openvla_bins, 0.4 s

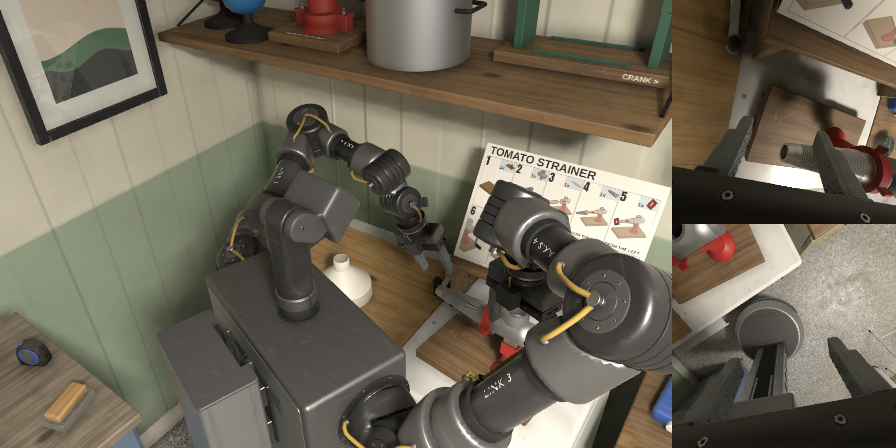R 297 174 928, 7 82 57, 55 44 -71, 85. L 242 100 1368, 47 74 49, 71 1 -70, 60. Base. Camera 1076, -6 -82 -56

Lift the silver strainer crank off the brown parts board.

128 128 128 128 128 128 197 129 121 160 157 171 157 140 128 128 128
